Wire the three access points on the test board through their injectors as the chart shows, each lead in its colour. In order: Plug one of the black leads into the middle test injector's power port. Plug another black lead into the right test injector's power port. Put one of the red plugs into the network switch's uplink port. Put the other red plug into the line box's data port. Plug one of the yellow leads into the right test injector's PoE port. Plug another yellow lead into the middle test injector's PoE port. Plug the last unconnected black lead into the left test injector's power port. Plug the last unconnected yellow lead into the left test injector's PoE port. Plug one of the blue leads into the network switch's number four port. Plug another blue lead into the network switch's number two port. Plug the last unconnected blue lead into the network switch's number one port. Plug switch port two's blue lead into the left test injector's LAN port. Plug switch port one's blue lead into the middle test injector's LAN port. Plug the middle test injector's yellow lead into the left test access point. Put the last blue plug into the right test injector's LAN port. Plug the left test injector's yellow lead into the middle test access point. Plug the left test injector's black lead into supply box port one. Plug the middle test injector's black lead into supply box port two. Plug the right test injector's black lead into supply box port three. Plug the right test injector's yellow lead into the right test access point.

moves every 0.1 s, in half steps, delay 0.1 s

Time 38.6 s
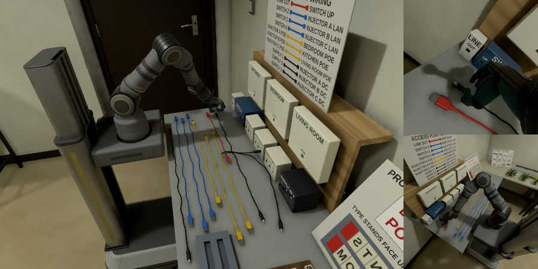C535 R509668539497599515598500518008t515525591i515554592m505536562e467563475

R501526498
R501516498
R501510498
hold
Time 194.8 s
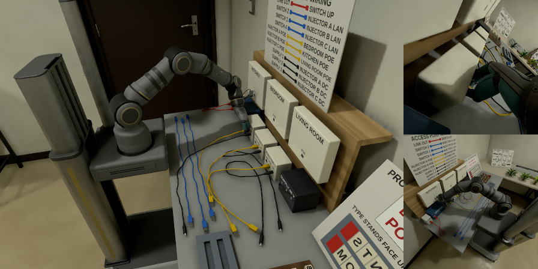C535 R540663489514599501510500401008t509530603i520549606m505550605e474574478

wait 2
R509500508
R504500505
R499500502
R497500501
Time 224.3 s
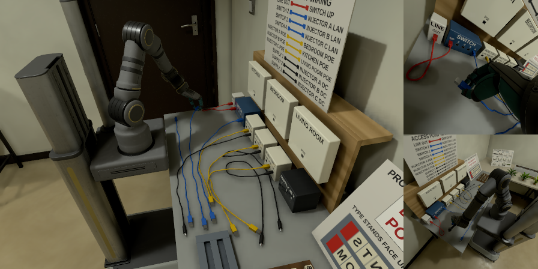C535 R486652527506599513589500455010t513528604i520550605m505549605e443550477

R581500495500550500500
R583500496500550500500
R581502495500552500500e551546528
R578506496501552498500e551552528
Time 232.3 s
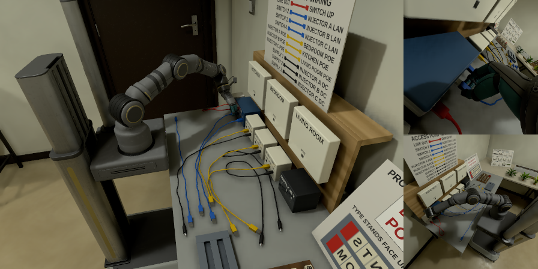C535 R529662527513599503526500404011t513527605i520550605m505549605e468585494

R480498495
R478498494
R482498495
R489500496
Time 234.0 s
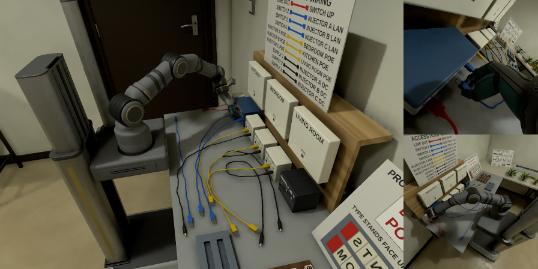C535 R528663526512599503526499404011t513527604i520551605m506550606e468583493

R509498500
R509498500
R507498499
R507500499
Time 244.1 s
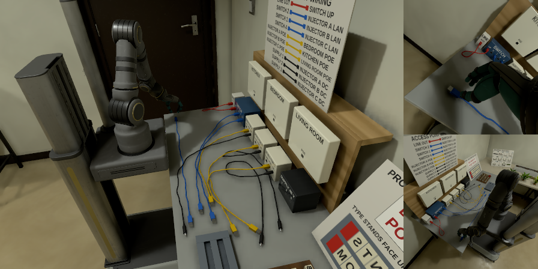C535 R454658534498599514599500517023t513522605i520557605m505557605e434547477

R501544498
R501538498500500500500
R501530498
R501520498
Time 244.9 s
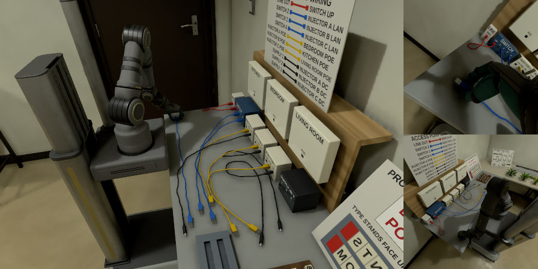C535 R454670534498599513599500516023t513522605i520557605m505557605e438554486

Rt500503500i500497500m500498500
Rt500506500i500495500m500496500
Ri500495500m500496500
Rt500505500i500495500m500495500
Rt500505500i500495500m500495500
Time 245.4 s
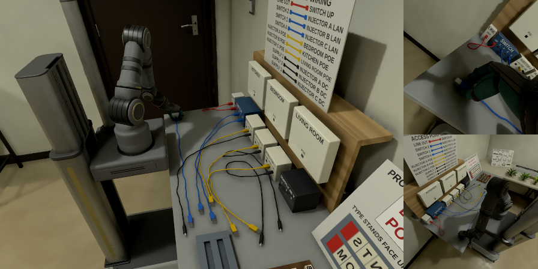C535 R454670534498599513599500516014t513527605i520552605m505553605e438554486

Rt499500500i500499500m500495500
Rt500504498i499498499m500499499
Rt501508497i499497498m500498498
Rt501510497i499496499
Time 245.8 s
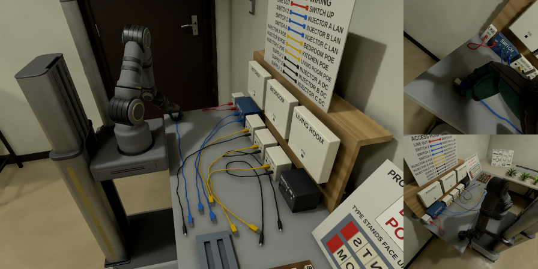C535 R454670534498599513599500516012t513527605i520551605m506551605e438553486

hold
hold
R501494498t501512496i499493498m499495498
R501488498t501516494i499491496m499492497
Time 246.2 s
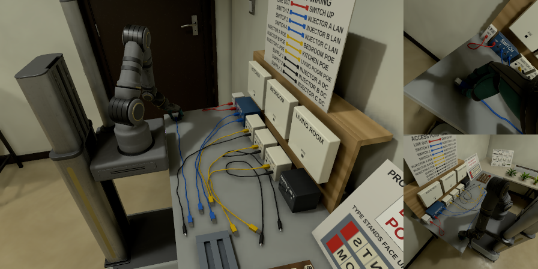C535 R454670534498599513599500516011t513528604i520551606m506552605e438554486

R501474498
R503460499t502517494i499491497
R503444499
R500434500
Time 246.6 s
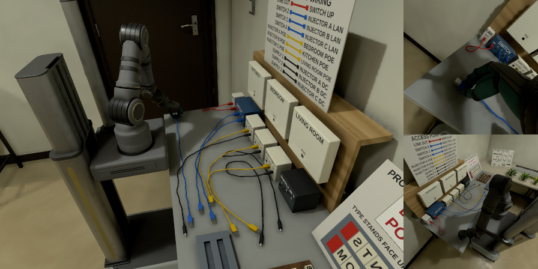C535 R454665534498599514599500516010t513529604i520551605m505551605e437551483

R500430500
R501436498
R501452498
R501470498
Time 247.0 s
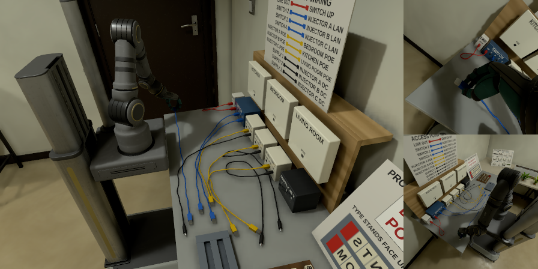C535 R454653534498599514599500516009t513529604i521550605m505551605e433545473

R503486499
R503494499
hold
hold
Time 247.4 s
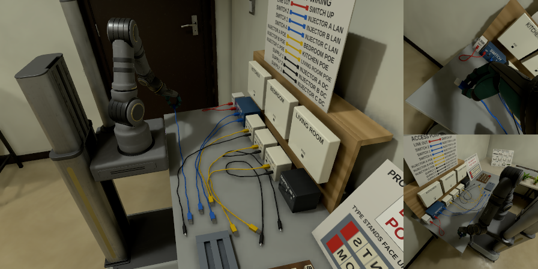C535 R454650534498599514599500516009t513529604i521550605m505551605e432544470

hold
B500504500
B500517500
B500532500
B500542500
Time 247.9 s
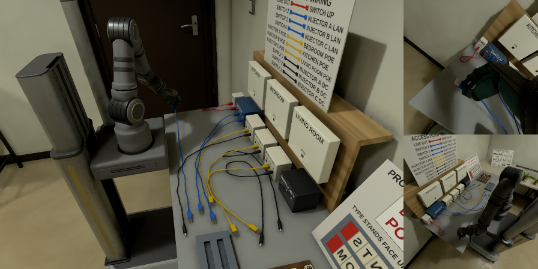C535 R453650537498599514599500516009t513529604i521550605m505551605e432544472

B500541499
B500531499
hold
hold
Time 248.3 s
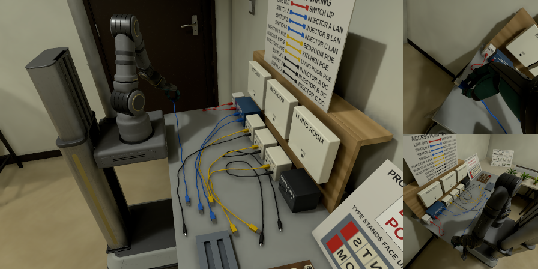C535 R451651553498599513599500516009t513529604i521550605m505551605e429544487

hold
hold
hold
hold
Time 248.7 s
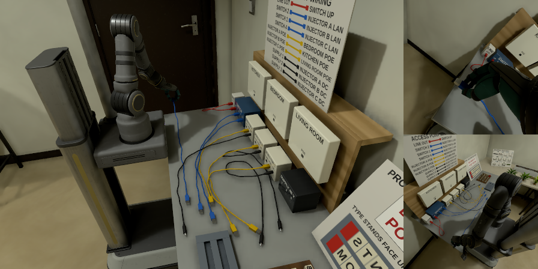C535 R451650552498599513599500516009t513529604i521550605m505551605e429544488

hold
R506500497500504500500
R512500495500508500500
R525502489500518500500
R537504484500528500500
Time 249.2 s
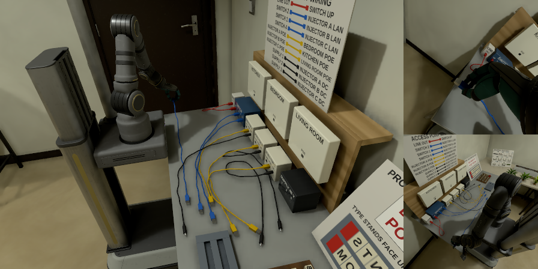C535 R452650552498599513599500514009t513529604i521550605m505551605e429544488

R551504478500538500500t503516494i498490496m500492496
R562504475500546500500
R567502471500550500500
R568502469500550500500
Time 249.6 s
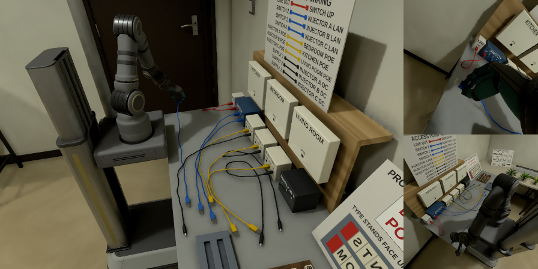C535 R460651549501599514600500493009t513529604i521550605m506551605e431545490

R567500467500550500500
R568500465500550500500
R567500467500552500500
R565500470500552500500
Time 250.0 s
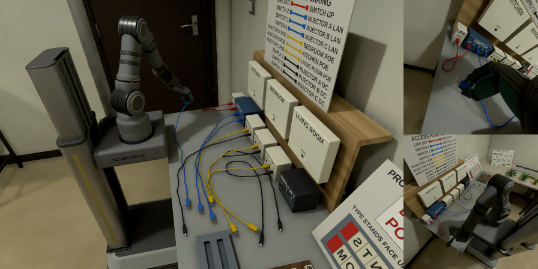C535 R472652543505599513592501462009t513529604i521550605m506551604e435547492

R564500472500550500500
R563498474500550500500
R564498476500550500500
R566500480498550499500
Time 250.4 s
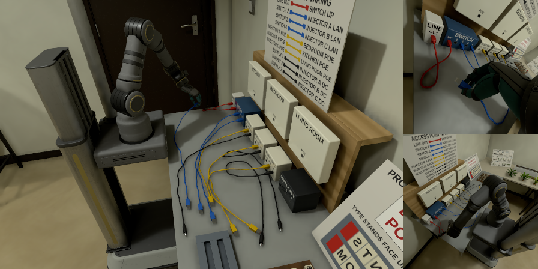C535 R483652537508599511575501434009t513529604i521550605m506551604e440550495

R568502481498550499500
R567504483500550500500
R564508481501550498500
R561512482501548498500
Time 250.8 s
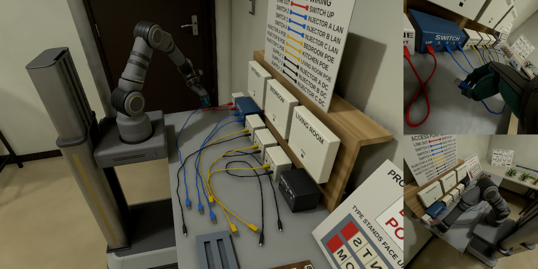C535 R495652534511599507551500414009t513529604i521550605m506551604e447555499

R553518484501542498500
R545520486500536500500
R530518492500524500500
R519512495500514500500
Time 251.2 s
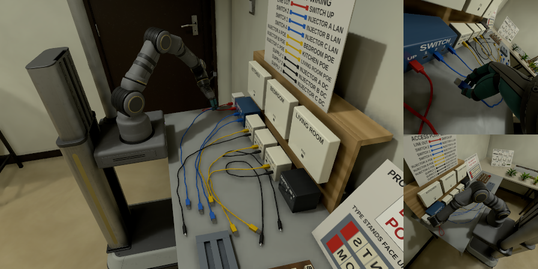C535 R505655531513599504525500403009t513529604i521550605m506551604e454561503

hold
hold
hold
hold
hold
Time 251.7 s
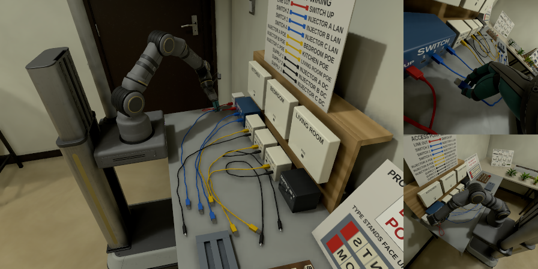C535 R508657530513599503519500402009t513529604i521550605m506551604e456564504

R507502499500502500500
R515504502
R530510503
R544516507502500501500
R553520507
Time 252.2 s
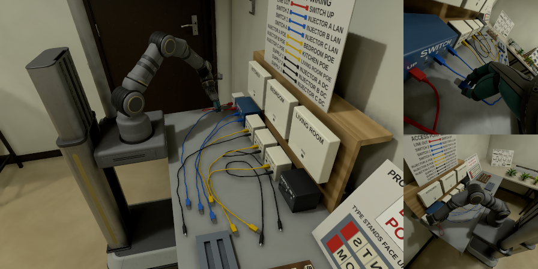C535 R510658531513599502518500402009t513529604i521550605m506551604e458566505

R558522507
R551518508
R542516507
R529510505501500498500
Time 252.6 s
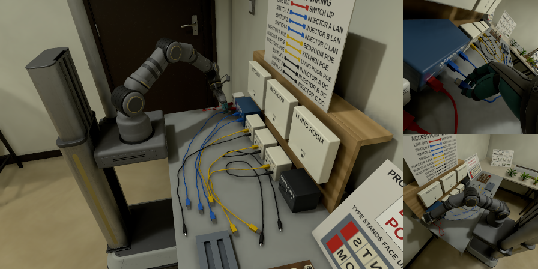C535 R520661532512599503518500402009t513529604i521550605m506551604e463573507

R518506501
hold
hold
hold
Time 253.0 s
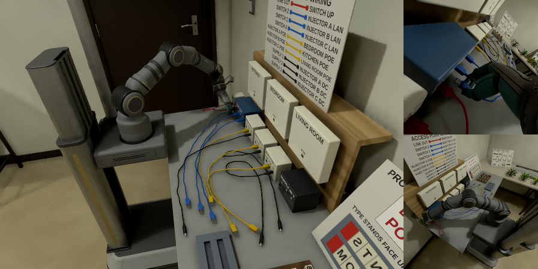C535 R524663533513599503518500402009t513529604i521550605m506551604e464577508

R503498499t502515495i498492497m499494498
R504498500500502500500t502513496m499495498
R509500500501506498500t502511497i498493498
R509500500t502510497i499494498m500496498
R511498501501506498500t502510497
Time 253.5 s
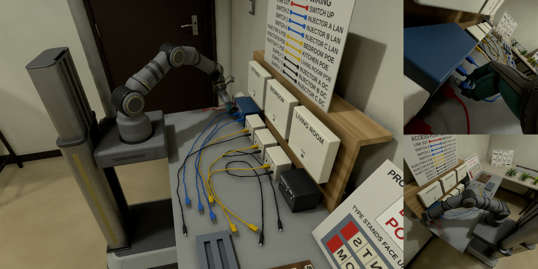C535 R524663533513599503517500401010t513528604i520550605m505551605e465577508

R511498501t502509497m500497499
R512498500i499495498
R510500499
R510498499t501508498
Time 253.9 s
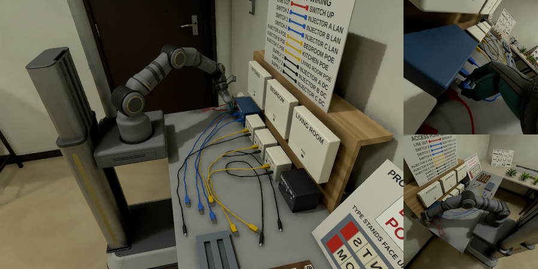C535 R526663534514599503514501401010t514528604i520550605m506551605e466579508

R507498499
R507498499
R507500499i499495499
R507500499
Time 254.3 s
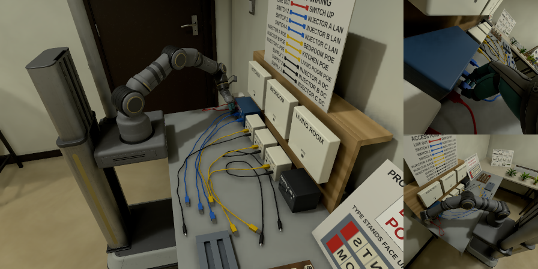C535 R528663534514599503514501401011t513528605i520550605m506551605e466581508

R507500499
R507498499
R509498500
R509498500
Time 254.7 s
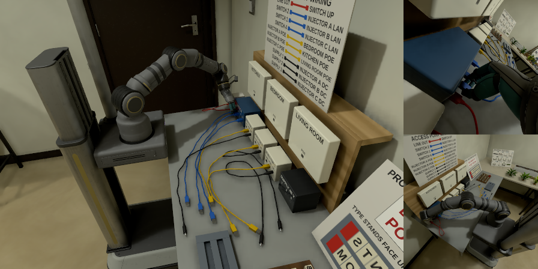C535 R529663534514599503514501401011t513528604i520550605m506551605e467582509

R501500498
R498500499
hold
hold
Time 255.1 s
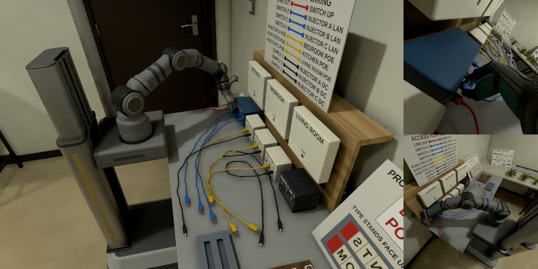C535 R529663534514599503514501401011t512528604i520550605m506551605e467582509

hold
hold
Rt503512496i499493498m499495498
Rt504525489i498487495m499489495
R500500500t506537478i496480490m499482490
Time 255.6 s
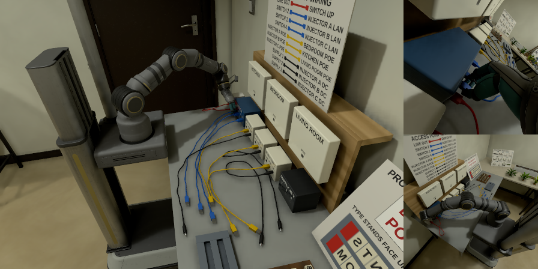C535 R529663534514599503514501401010t513528604i520550605m505551605e467582509

Rt507539475i496478489m499481489
R500500500t507539475m499481489
Rm501481489
R502500501
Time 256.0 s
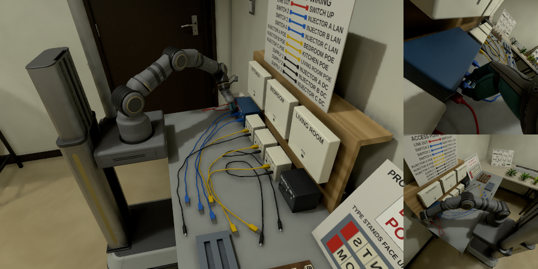C535 R529663535514599503514501401008t513530604i520550605m505550604e467582509

R504500500
R506500501
R510500503
R511500504
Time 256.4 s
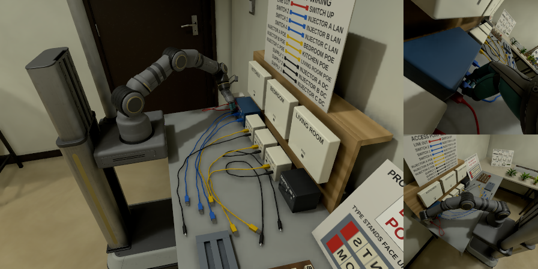C535 R529663535514599503514501401008t513530604i520550605m506550604e467582509

R512500502
R512500502
R514500503
R516500504
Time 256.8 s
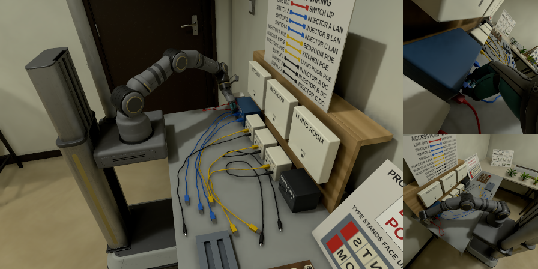C535 R530663535514599502514500401008t514530604i519550605m505550604e467584509

R518500505t506538476i496477488m499482490
R519502506t506539475i497478489
R521502507
R521502507
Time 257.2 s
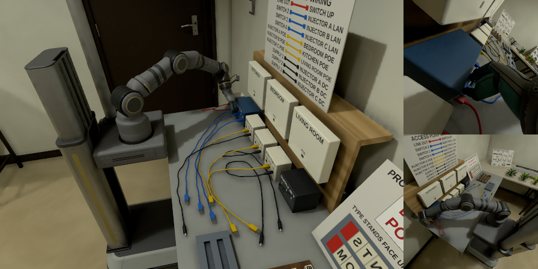C535 R530663536514599502513500401008t513530604i519551605m504550604e467585510

R524502507
R522502506
hold
hold
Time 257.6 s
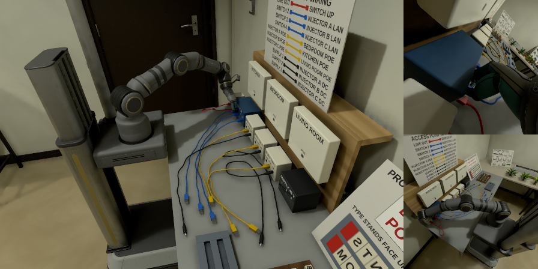C535 R532663536513599502513500401008t512531604i518552605m504550604e468587510

hold
R513502505
R508502502
R504500500
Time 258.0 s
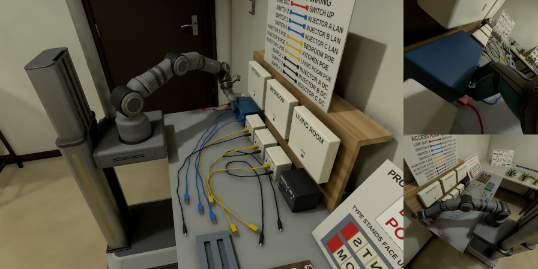C535 R532663536513599502513500401008t512531604i518552605m504551605e468588510

R503500499
R499500497
R497500498
hold
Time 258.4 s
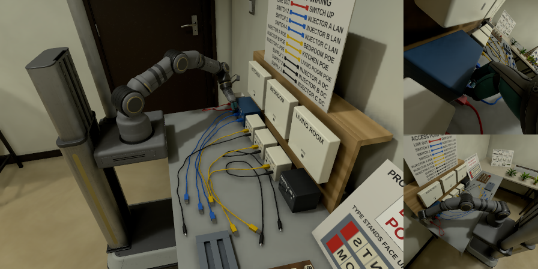C535 R531663536514599502514500401008t513530604i519551605m504550604e468585510

hold
hold
R497498496
hold
hold
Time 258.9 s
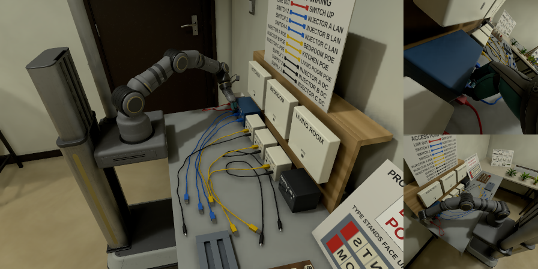C535 R531663535514599502514500401008t514530604i519551605m505550604e467584509

R497498498
Rt504538475
hold
hold
R499498497
R499498497500500500500
hold
hold
R499498497
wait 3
Rt502529485i498484494m500487494
Rt500509497i500495498m500496498
Rt500499500i500501500m500501500
Rt500499500i500501500
